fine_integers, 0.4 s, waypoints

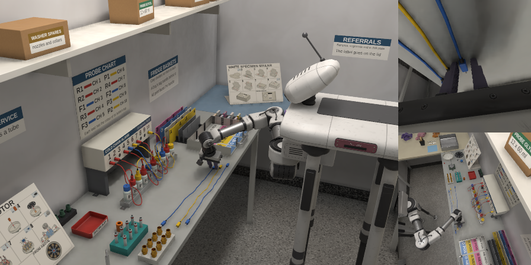R 642 -235 865, -3 -43 -90, 100 -7 0, 23. Base. Camera 18 1495 1934, 34 -84 -43, -93 -38 0
64170,-23502,86514,20451,19133,-4589,2281,0,0,0

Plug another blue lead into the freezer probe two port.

64225,-23378,86713,20532,19165,-4346,0,-3,20,1
